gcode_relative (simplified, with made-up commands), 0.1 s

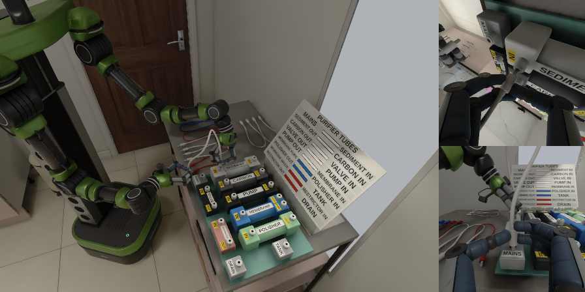R 607 -93 973, 80 60 1, 59 -80 9, 4, tips 0 -10 125, 12 11 130, -12 12 131. L 726 -34 962, -2 -75 -66, 78 40 -48, 0, tips 0 5 125, 12 -16 132, -12 1 126. Base. Camera 870 -717 1757, -16 70 -70, 97 23 1

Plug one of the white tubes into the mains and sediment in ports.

T1 G91 G1 X0.0 Y0.0 Z0.0 A0.0 B0.0 C0.0 S0.0
T2 G91 G1 X0.9 Y0.5 Z1.1 A0.3 B-0.4 C0.0 S18.0
T2 M100 (thumb) 0.0 5.4 2.1
T2 M100 (index) 0.0 -5.1 0.9
T2 M100 (middle) 0.0 -3.1 0.5
